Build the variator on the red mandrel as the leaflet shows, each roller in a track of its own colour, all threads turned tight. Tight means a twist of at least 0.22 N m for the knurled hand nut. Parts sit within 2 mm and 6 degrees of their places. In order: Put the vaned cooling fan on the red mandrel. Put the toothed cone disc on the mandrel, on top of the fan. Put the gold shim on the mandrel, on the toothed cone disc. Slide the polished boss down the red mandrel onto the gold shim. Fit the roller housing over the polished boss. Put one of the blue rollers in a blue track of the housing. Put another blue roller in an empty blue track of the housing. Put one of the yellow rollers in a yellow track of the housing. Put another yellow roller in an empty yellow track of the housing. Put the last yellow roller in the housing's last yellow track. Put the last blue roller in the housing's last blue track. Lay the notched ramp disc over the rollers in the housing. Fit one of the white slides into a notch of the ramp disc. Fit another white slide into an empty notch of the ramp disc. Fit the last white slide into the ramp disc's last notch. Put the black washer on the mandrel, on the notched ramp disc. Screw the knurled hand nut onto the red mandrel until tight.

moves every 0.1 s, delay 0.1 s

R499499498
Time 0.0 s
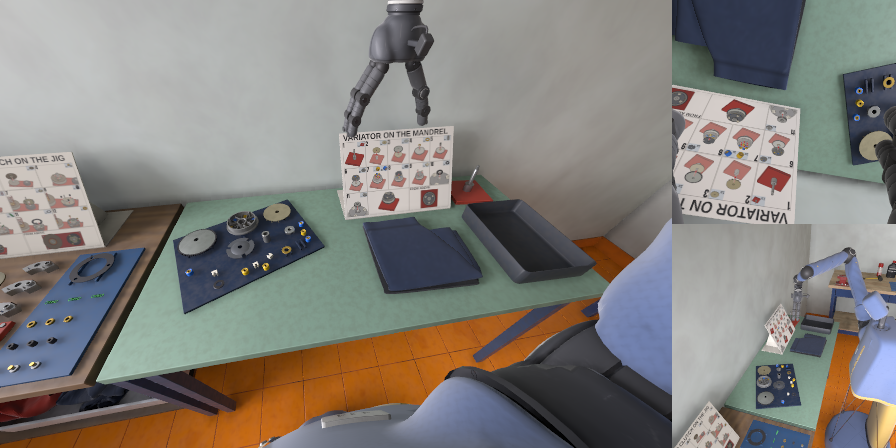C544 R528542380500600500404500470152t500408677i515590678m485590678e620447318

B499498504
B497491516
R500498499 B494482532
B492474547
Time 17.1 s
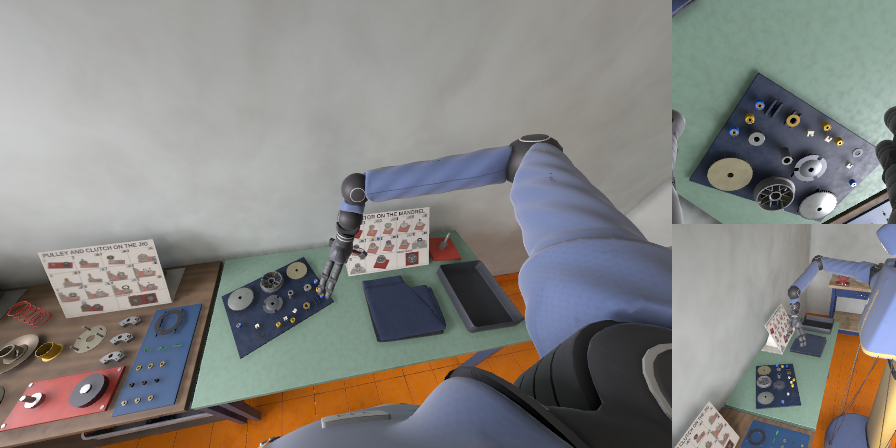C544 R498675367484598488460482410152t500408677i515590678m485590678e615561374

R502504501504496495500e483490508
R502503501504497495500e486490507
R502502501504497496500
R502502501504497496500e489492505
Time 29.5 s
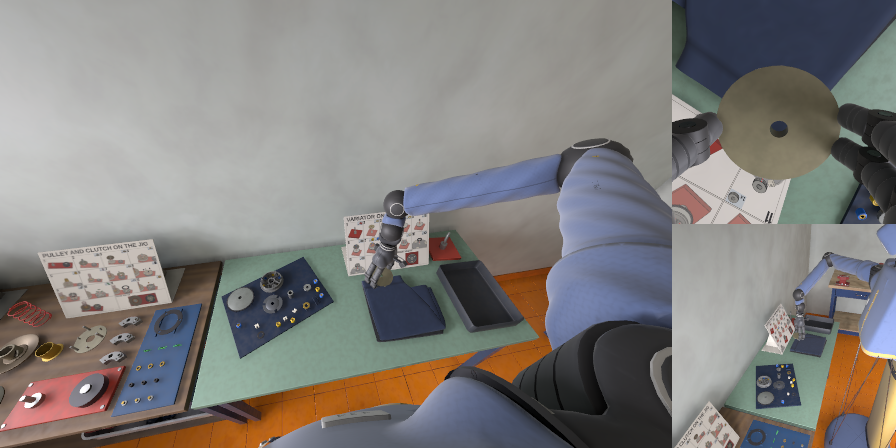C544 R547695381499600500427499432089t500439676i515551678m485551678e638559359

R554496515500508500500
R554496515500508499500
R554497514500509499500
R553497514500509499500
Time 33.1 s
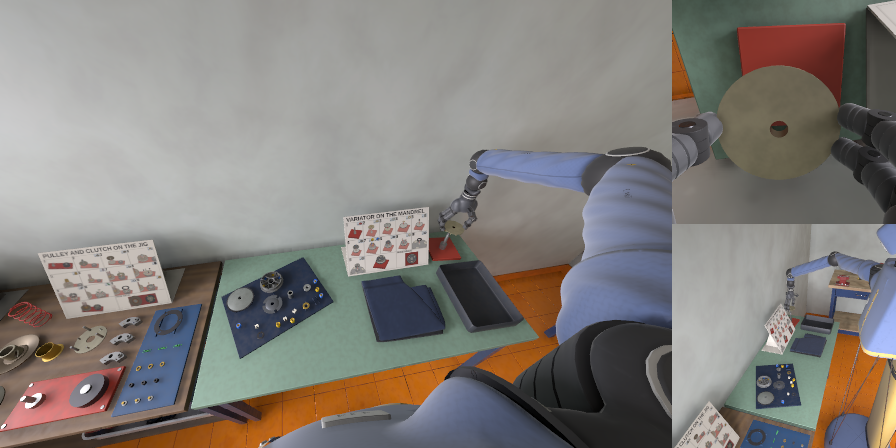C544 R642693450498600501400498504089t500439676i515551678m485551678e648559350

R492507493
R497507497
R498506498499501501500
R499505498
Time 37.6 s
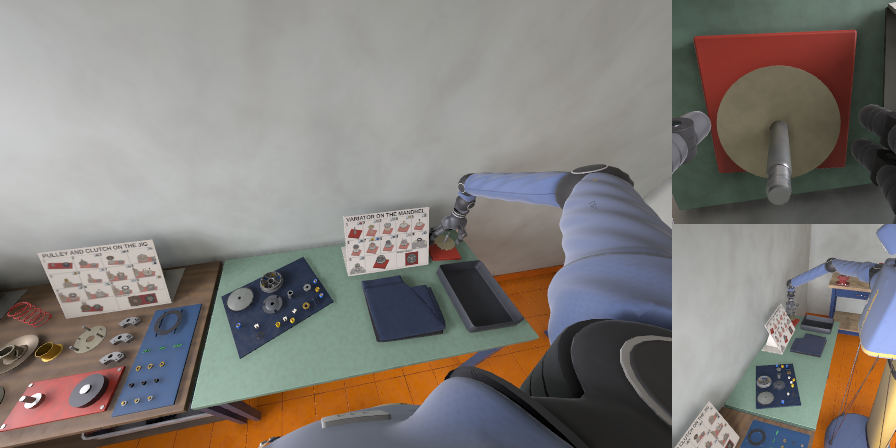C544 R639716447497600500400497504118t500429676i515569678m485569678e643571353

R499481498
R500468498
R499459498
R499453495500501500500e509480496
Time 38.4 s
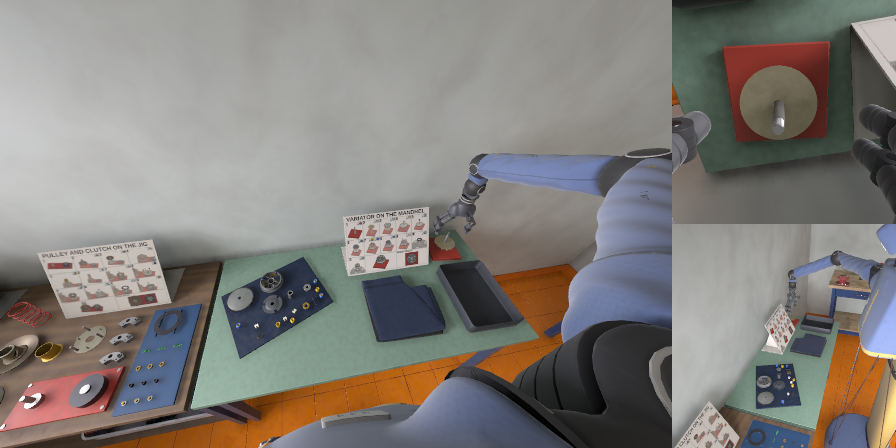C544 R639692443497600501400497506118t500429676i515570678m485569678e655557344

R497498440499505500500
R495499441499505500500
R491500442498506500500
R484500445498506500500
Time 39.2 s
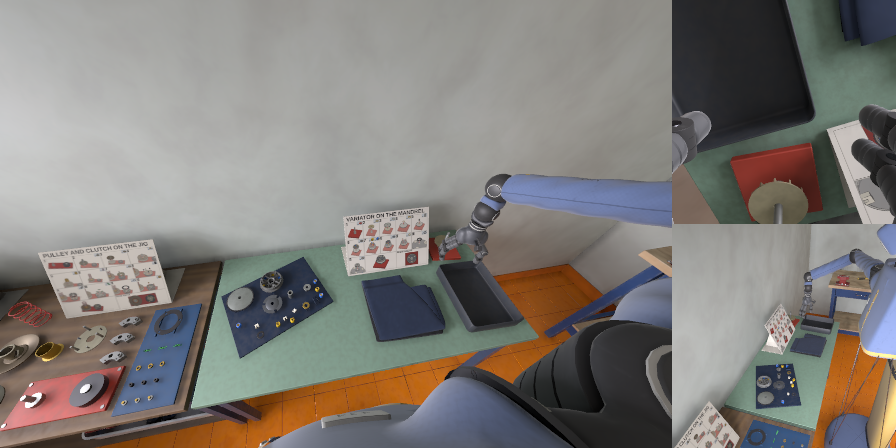C544 R628691399499600500402499522118t500429676i515570678m485569678e676555314

R445500480499506500500
R443500488499505500500
R442501492498505500500
R442500494499505500500e478504534
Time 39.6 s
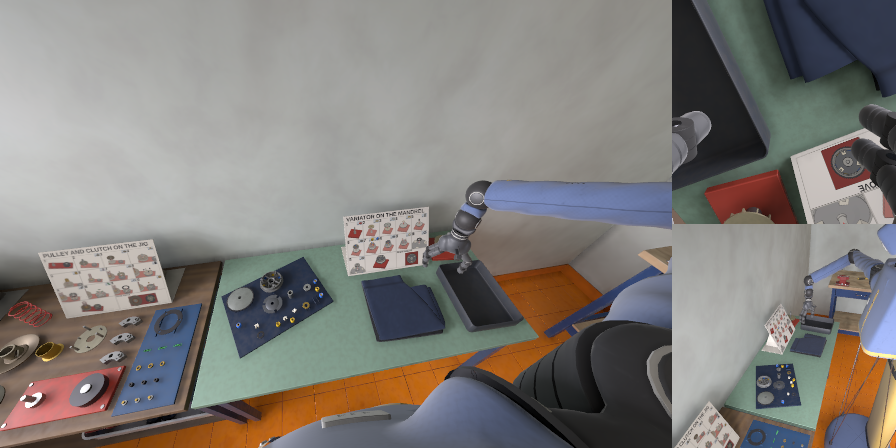C544 R607692390500600499405500531118t500429676i515570678m485569678e673556320

R442499494499505500500e476503535
R442499494500505500500e474504535
R442500495500505500500e473505535
R441499494500505501500e470505535
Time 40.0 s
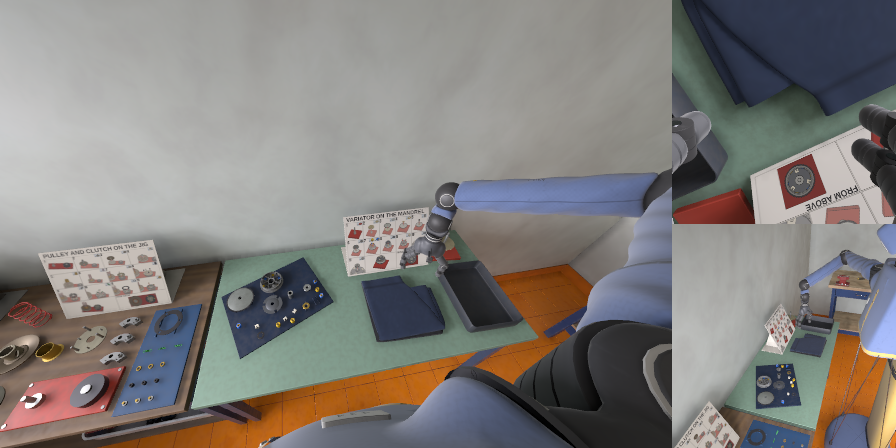C544 R584693388500600498407501538118t500429676i515570678m485569678e663558334

R441499494499505500500
R442499494499505500500
R441501494500505500500
R442500495500505500500e462507533
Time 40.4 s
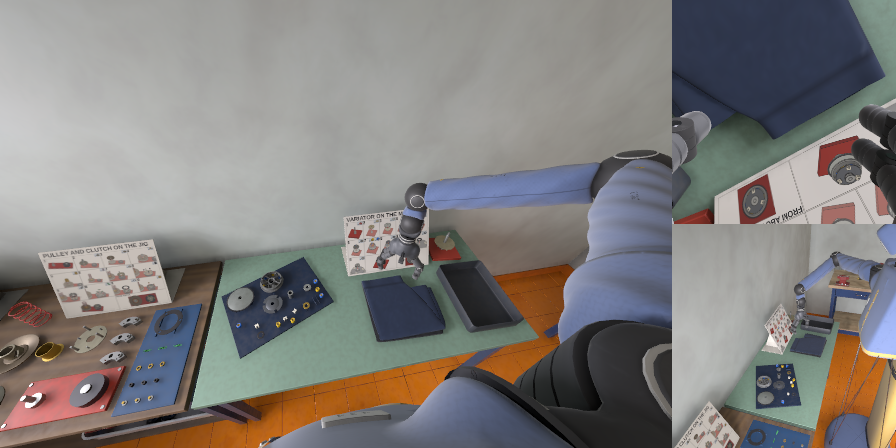C544 R559693385500600497411502545118t500429676i515570678m485569678e649561350

R443500494500505500500e458506533
R442500494500505500500e457508531
R442500494500505500500e454511529
R442501494500505500500e452509528
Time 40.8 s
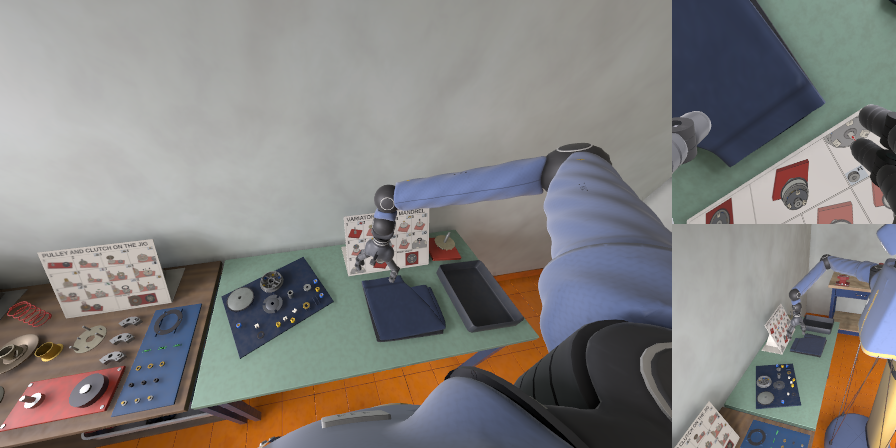C544 R536693383501600497414502551118t500429676i515570678m485569678e631563364

R442503494500505500500
R442504493500505500500
R442504493500505500500
R442505493500505500500e447512519
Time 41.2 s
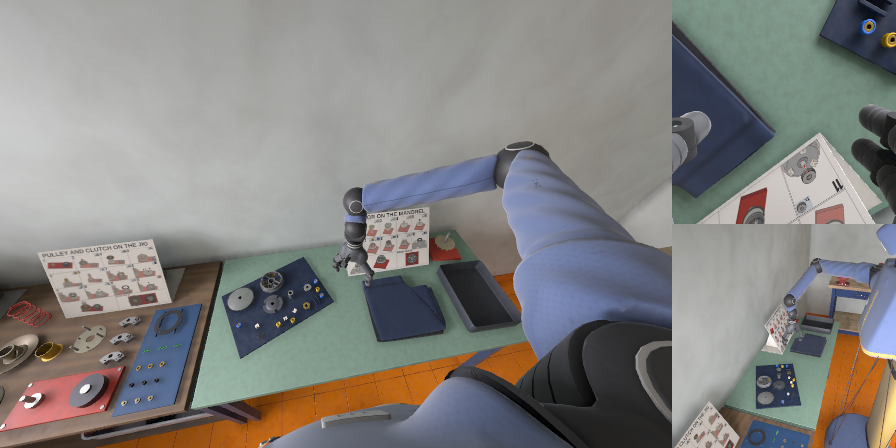C544 R512695381501600496418503558118t500429676i515570678m485569678e610568375

R442506494500505500500e446511517
R443507494500505500500e447511514
R443508493500505500500
R443508493500505500500
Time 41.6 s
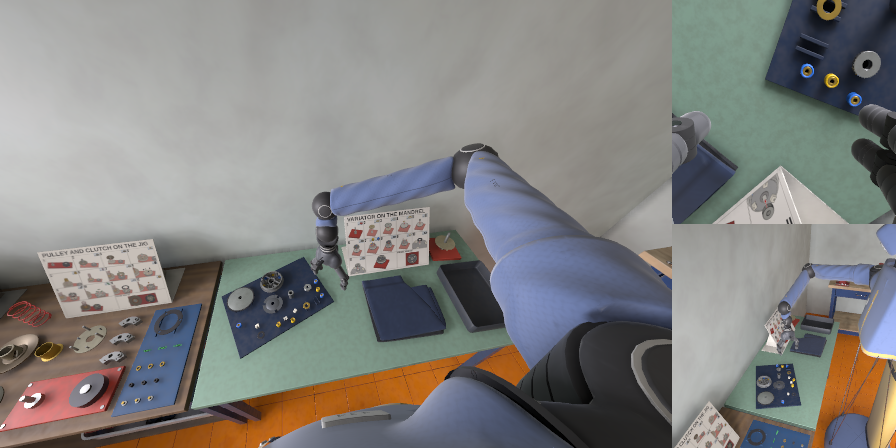C544 R489698378502600495423504564118t500429676i515570678m485569678e587572383

R444508493501505500500
R443508493501505500500e441503506
R443508493501505500500e437492506
R443507494500505500500e440497502
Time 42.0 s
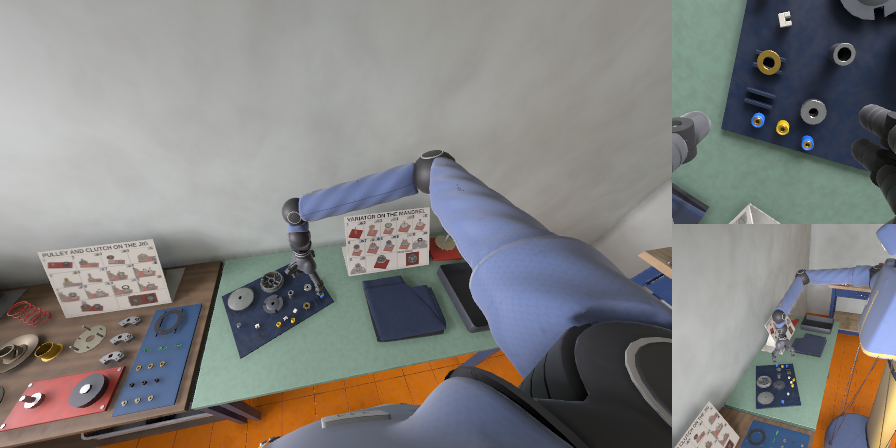C544 R465702376502600495428505569118t500429676i515570678m485569678e563577385

R444509493500505500500e444509497
R444508493500505500500
R444508493501505500500
R444508493501505500500
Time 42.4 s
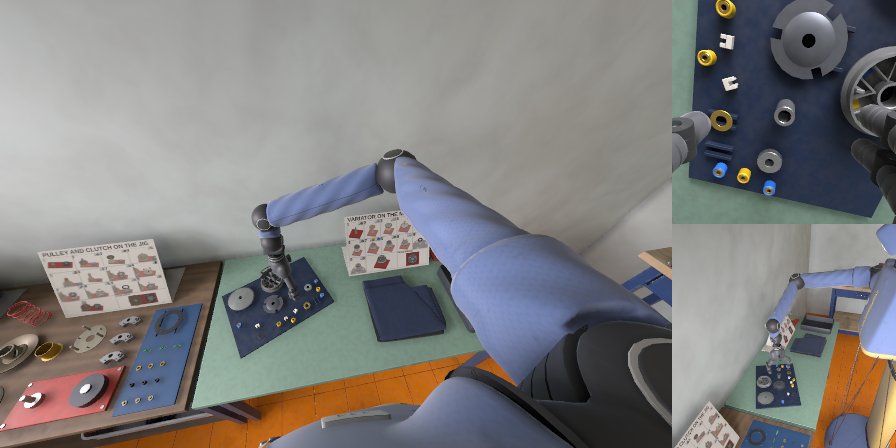C544 R442706374503600494434506574118t500429676i515570678m485569678e539578385

R443509493501505500500e445512486
R442508493501505500500e442511483
R443508493501505500500e443511481
R445508493501505500500e445512478
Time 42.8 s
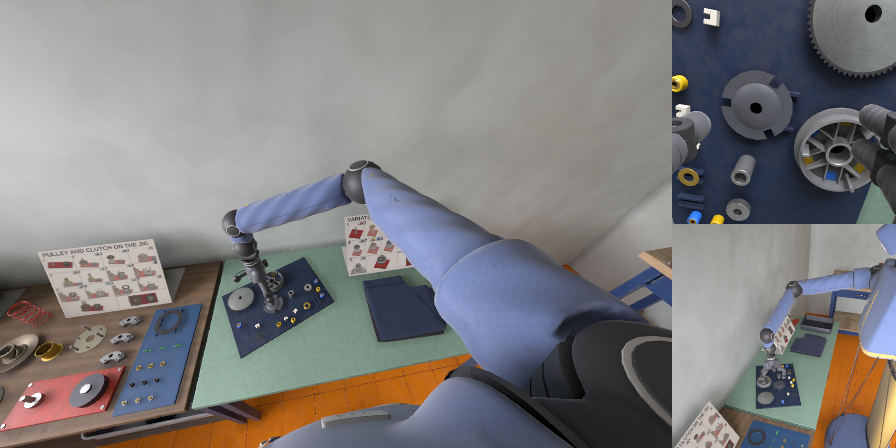C544 R419710371504600494439507579118t500429676i515570678m485569678e516583379

R449508494501505500500e449510477
R456506495501504500500e455509477
R467505495501503500500e466508481
R480502497e481504488
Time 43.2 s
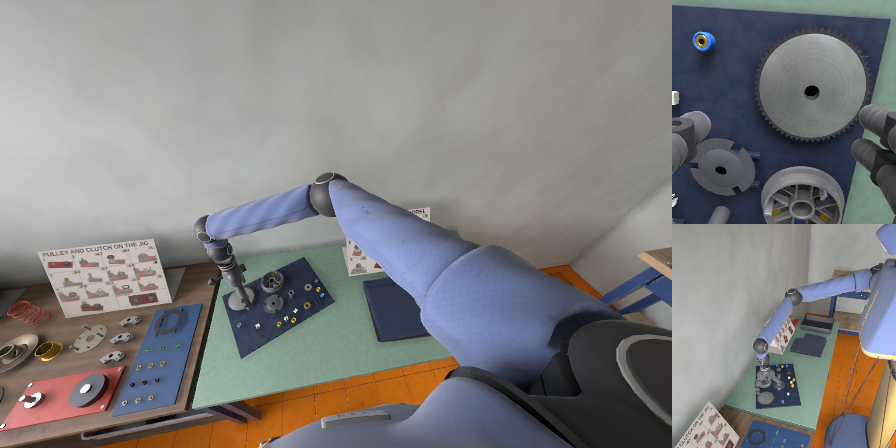C544 R398714369505600493445508583118t500429676i515570678m485569678e495587370

R492500498501501501500e491503495
Re498501499
hold
hold
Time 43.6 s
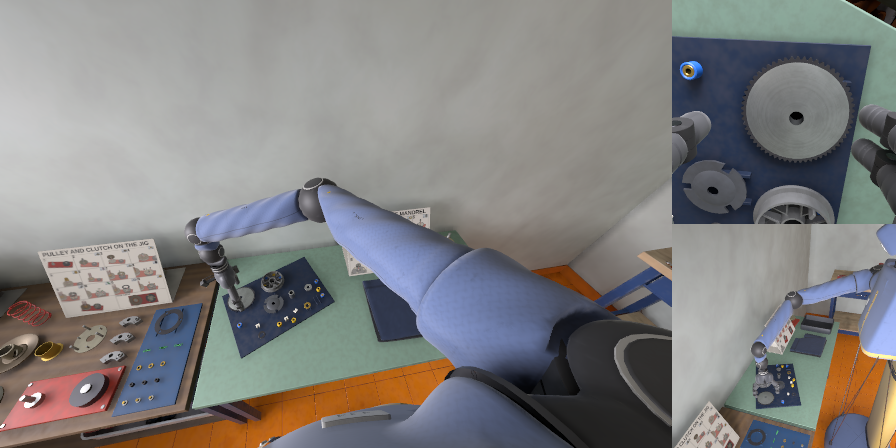C544 R393715368504600494447507584118t500429676i515570678m485569678e490588367

hold
hold
R500499500
R500500500
hold
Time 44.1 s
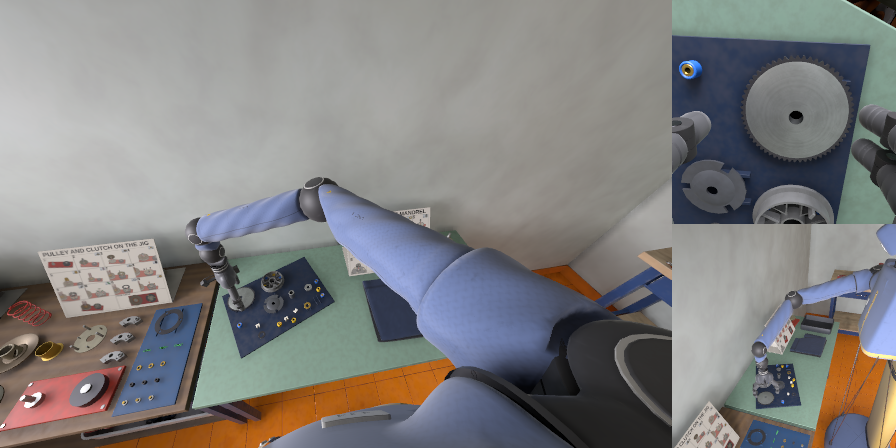C544 R393715369504600494447507584118t500429676i515570678m485569678e490588367

hold
hold
R501503498503500501500
R502508497505500503500
R503511496507500505500
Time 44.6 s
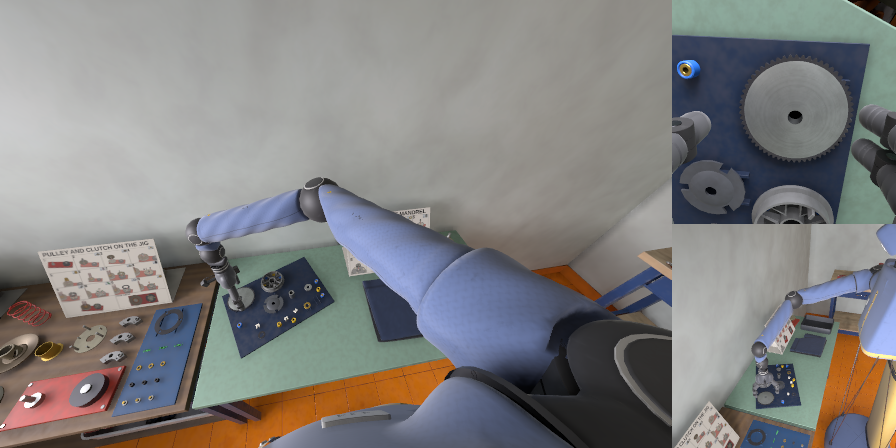C544 R393716369503600495446506584118t500429676i515570678m485569678e490588367

R504512497508500505500
R503515498507500504500
R502516497505500503500
R501514498503500502500
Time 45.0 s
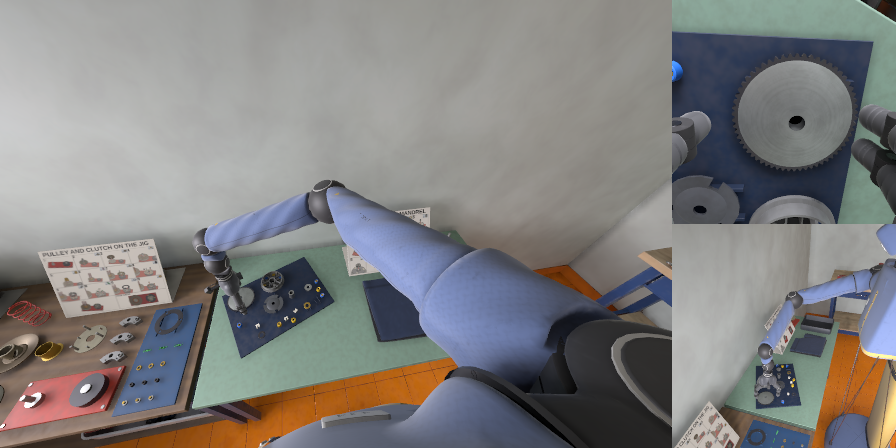C544 R394721368497600505447494584118t500429676i515570678m485569678e495592369

R500510499
R500505499
hold
hold
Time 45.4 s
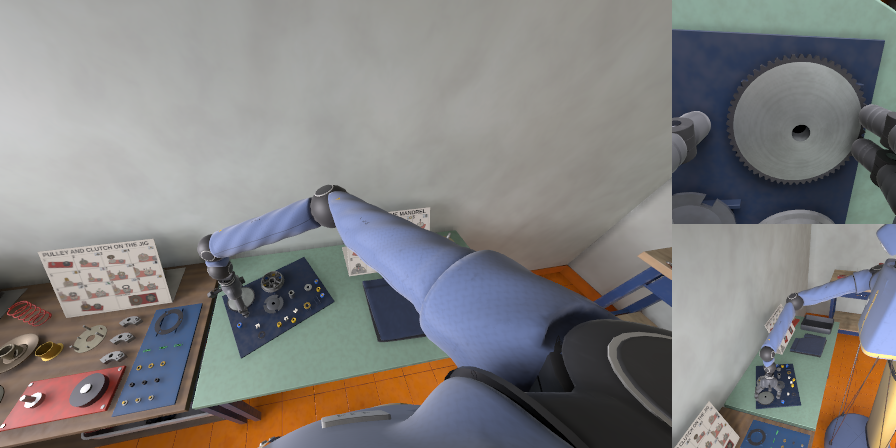C544 R394726368495600507447491584118t500429676i515570678m485569678e497595369

Rt500506500i500496500m500496500
hold
Ri500495500m500495500
Ri500495500m500495500
Ri500495500m500499500
Rt500499501i500495500
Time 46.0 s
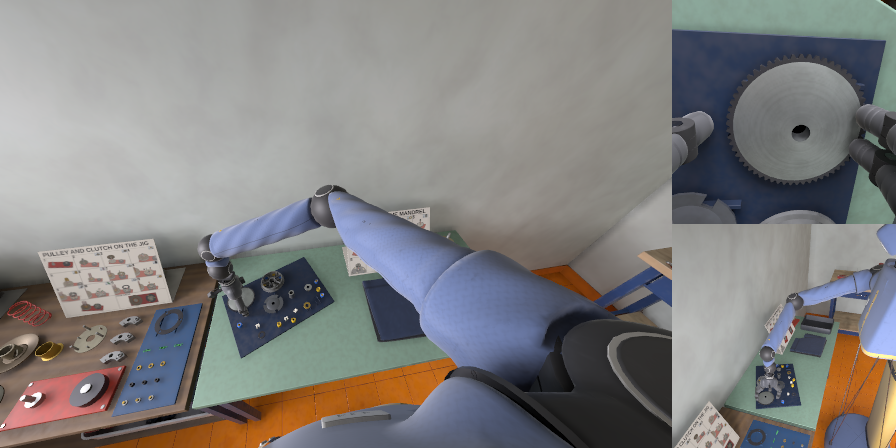C544 R394726368495600507447491584112t500432676i515566678m485566678e497595369

Ri500494500m500501500
Rt500503501i500497501m500496501
Rt500509501i500493501m500492501
Rt500515501i500490501m500488501
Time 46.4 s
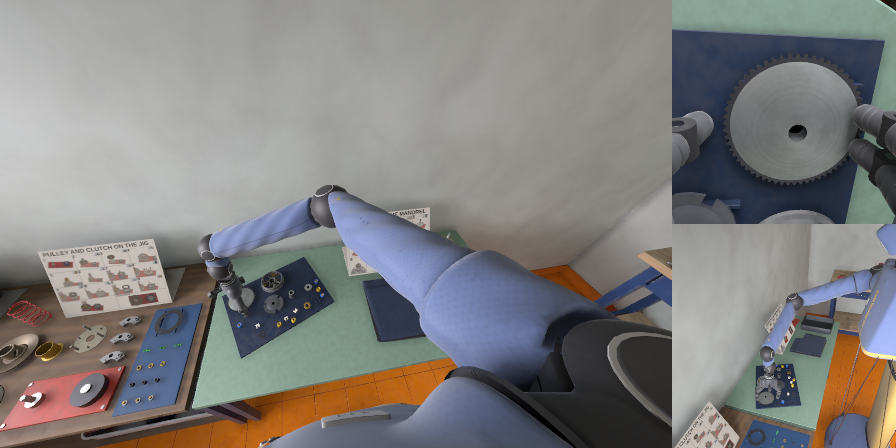C544 R394726368495600507447491584112t500431677i515565678m485566678e497595369

Rt500516501i500488501m500488501
Rt500514500i500490500m500490500
hold
Rt500514500i500489500m500490500
R500499500i500488500m500488500
R500493500t500515500e498495501
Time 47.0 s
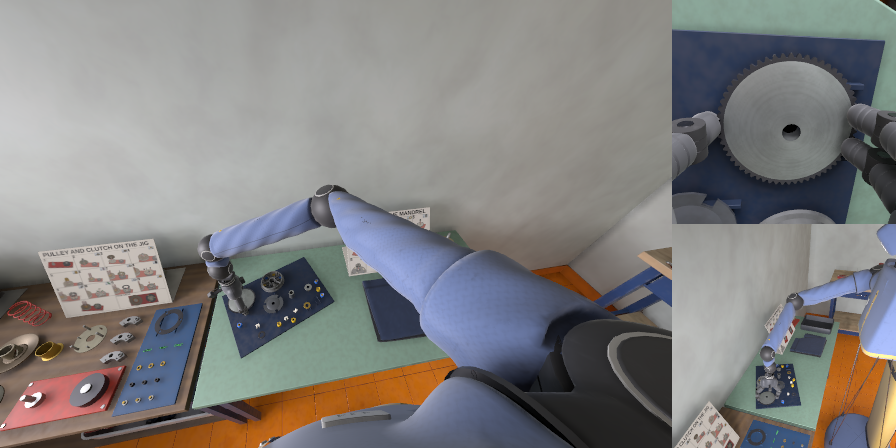C544 R394726368495600508447491584100t500438677i515560678m485560679e497595369

R499486499e499490503
R499478498
R500475498
R500477499
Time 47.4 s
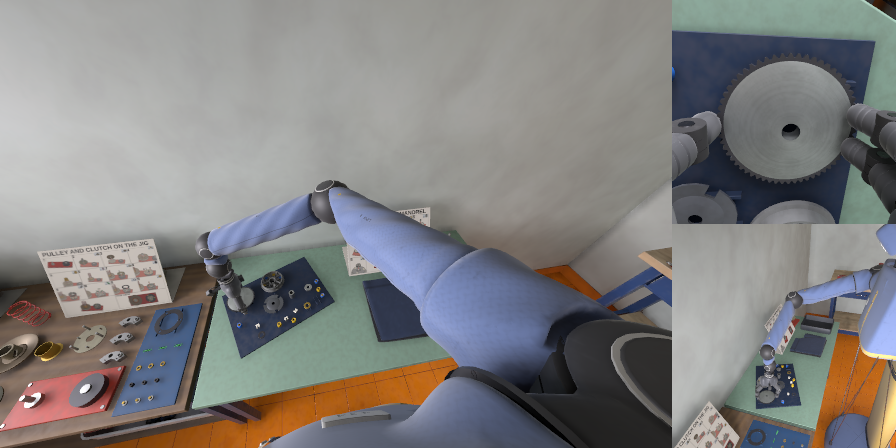C544 R394721368495600508447491584099t500438677i515560678m485560679e497591370

R499484499
R499491499
hold
hold
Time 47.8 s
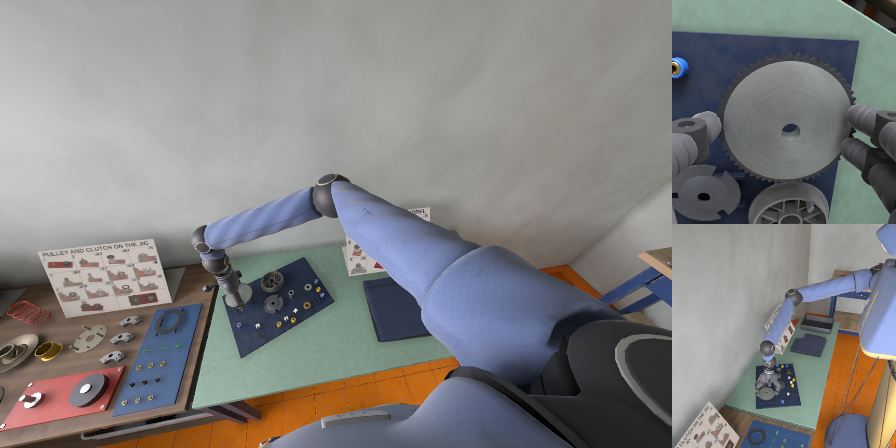C544 R394715368495600508447491584099t500438677i515560678m485560679e498588372

hold
R505490499
R513483499500499500500
R529484500e527489514
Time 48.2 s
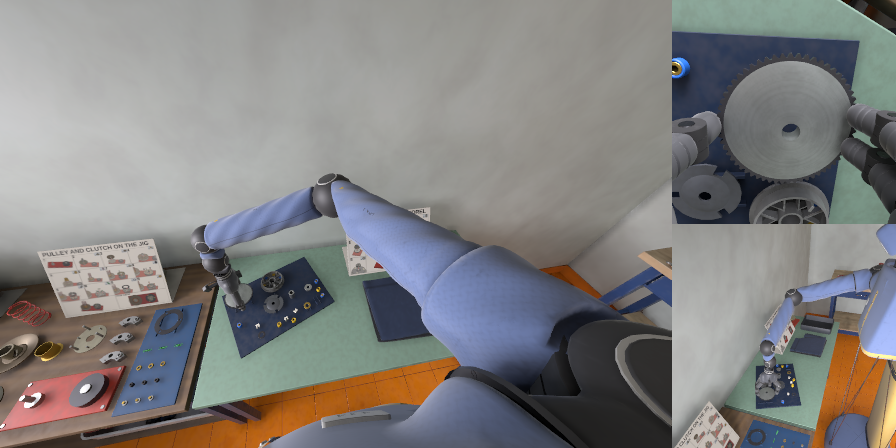C544 R395714368495600508447491584099t500438677i515560678m485560679e499587372

R544490500500498500500e539492517
R553491501500498500500e548493518
R557491501499497500500e552494517
R557491501e553492515
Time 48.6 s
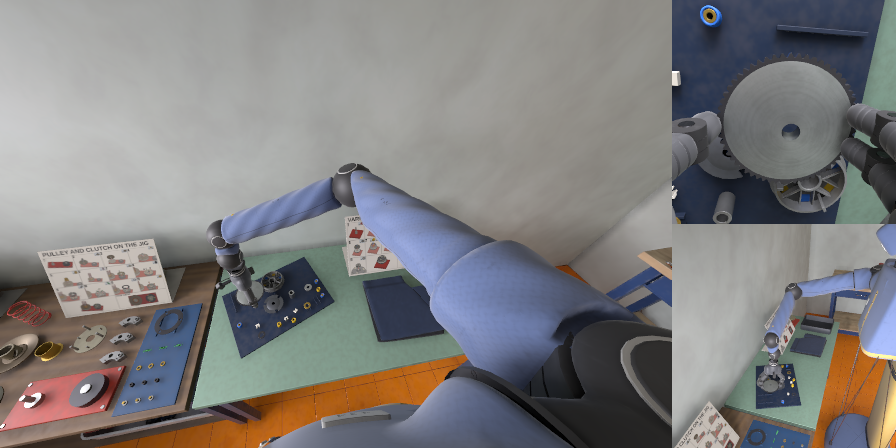C544 R411709368495600508445490583099t500438677i515560678m485560679e515583379

R557492501499498499500e552493512
R556492501500497499500e552492510
R556492500500497499500e553491508
R557492500499498499500e555491506
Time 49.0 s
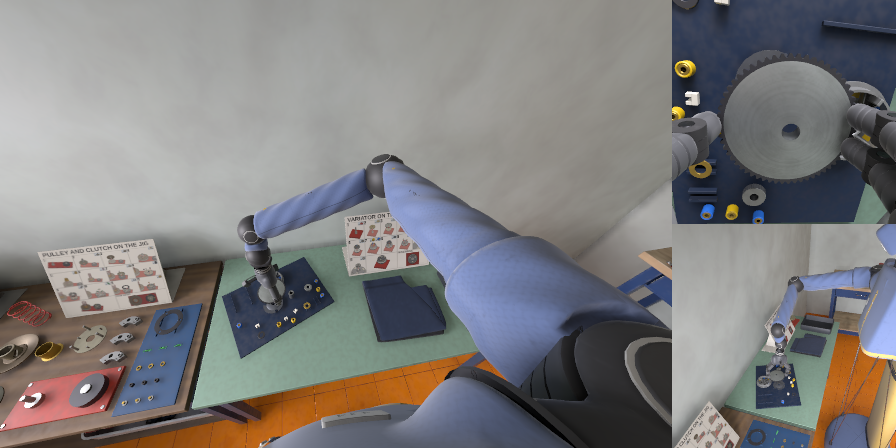C544 R434706369494600508442490581099t500438677i515560678m485560679e537580384

R557491501499498499500e555492503
R556492501499498499500e555491501
R555491500500497499500e555490499
R555492500e555491496
